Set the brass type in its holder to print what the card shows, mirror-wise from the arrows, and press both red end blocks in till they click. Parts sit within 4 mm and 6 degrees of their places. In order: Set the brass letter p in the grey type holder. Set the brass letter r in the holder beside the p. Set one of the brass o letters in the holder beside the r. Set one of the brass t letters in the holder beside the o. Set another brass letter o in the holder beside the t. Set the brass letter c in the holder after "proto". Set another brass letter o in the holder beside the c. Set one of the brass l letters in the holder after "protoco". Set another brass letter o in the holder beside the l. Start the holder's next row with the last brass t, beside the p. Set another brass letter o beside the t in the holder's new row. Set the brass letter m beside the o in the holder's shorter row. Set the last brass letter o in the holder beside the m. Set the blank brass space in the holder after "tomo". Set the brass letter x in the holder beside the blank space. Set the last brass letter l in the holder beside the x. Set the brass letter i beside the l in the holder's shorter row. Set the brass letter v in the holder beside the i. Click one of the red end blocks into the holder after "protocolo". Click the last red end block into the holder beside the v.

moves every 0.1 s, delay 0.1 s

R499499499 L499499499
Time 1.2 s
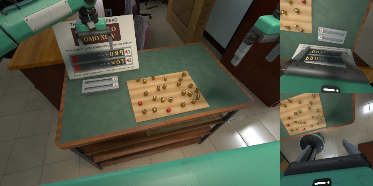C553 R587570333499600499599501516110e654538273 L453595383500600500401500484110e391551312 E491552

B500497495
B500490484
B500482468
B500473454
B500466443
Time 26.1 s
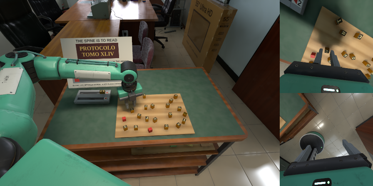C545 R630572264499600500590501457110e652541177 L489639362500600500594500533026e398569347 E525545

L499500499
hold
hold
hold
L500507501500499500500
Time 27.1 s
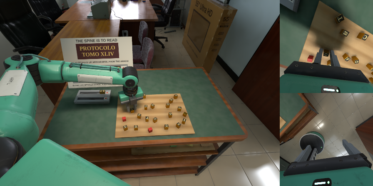C545 R630572264499600500590501457110e652541177 L489646362500600499594500534026e399572347 E525545

hold
L500499499500500500486
hold
hold
L499499500
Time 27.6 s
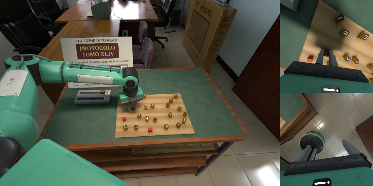C545 R630572264499600500590501457110e652541177 L489646362500600500594500534017e399572347 E525545

hold
L499499499500500500493
hold
L499499500500500500504
hold
L500499499
L500499499
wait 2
L499490499
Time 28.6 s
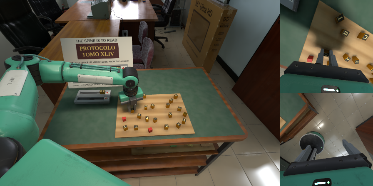C545 R630572264499600500590501457110e652541177 L489646362500600500594500534017e399572347 E525545

L499482500
L495479502500497500500
L488481506500493500500
L474487514500484500500
L460493521500476500500e473492484
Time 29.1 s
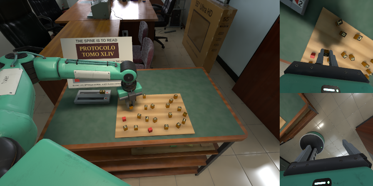C545 R630572264499600500590501457110e652541177 L485637364500600500591500542017e393569344 E525545

L453498525500472500500
L451500526501471500500
L449501527500470500500
L450500527500469500500
L450500527500469501500
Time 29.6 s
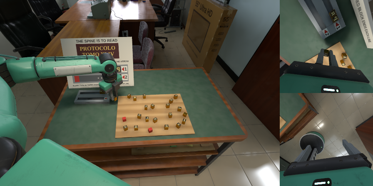C545 R630573264499600500590501457110e652541177 L459637379501600499555500583017e378567333 E525545

L450500527501470501500
L452500525501472500500
L457499523500474500500e490495490
L471499516500482501500
L484499509501490501500
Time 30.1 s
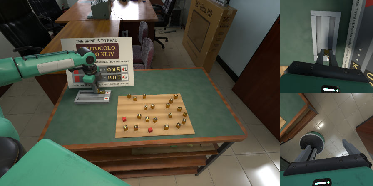C545 R630573264499600500590501457110e652541177 L436638392501600499508500600017e371566326 E525545

hold
L498498500
hold
L500499499
hold
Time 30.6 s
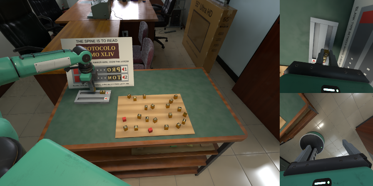C545 R630573264499600500590501457110e652541177 L431638395500600500499500600017e371565326 E525545

hold
L501499499
hold
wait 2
L509507499500500499500
L517514499
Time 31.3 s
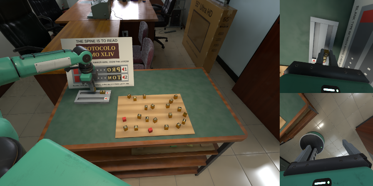C545 R630573264499600500590501457110e652541177 L433639395501600500499500600017e372566327 E525545

L513514500
L505510500
L502507499
L501506499
L501504499
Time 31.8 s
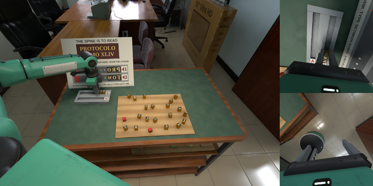C545 R630573264499600500590501457110e652541177 L437645395501600500499500600017e374568329 E525545

hold
hold
L500500499
L500499499
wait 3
L500499499500500500510
L500499499500500500509
